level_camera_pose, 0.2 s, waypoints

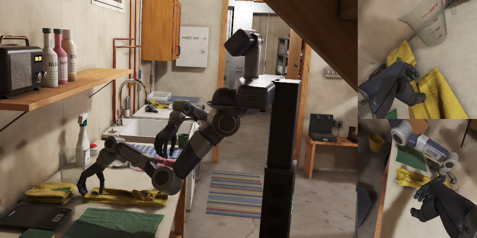R -28 521 1711, 0 100 0, -59 0 -81, 26, tips 15 26 124, 21 67 125, 4 67 125, -13 68 122, -28 70 109. L -338 650 1566, 7 100 -1, 99 -7 -10, 50, tips 15 -14 124, 21 -79 125, 4 -79 125, -12 -80 122, -28 -81 110. Base. Camera 673, 1 20 98, 100 -4 0
R493630678500600500441500419026t500500500i500500500m500500500r500500500l500500500 L416662641507600499599493490050t500500500i500500500m500500500r500500500l500500500 B500500500

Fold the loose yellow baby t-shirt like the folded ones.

L416663642
